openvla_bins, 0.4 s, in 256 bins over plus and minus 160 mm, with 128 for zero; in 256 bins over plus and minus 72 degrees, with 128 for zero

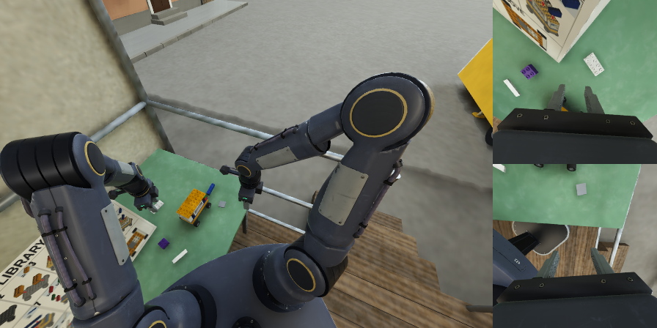R 10 131 665, 0 62 78, 25 -76 60, 62. L -389 174 743, 0 62 78, -27 -75 60, 38. Base. Camera 805, 0 -62 -79

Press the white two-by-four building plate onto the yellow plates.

128 128 128 128 128 128 143 101 129 166 128 93 83 87 128 128 128
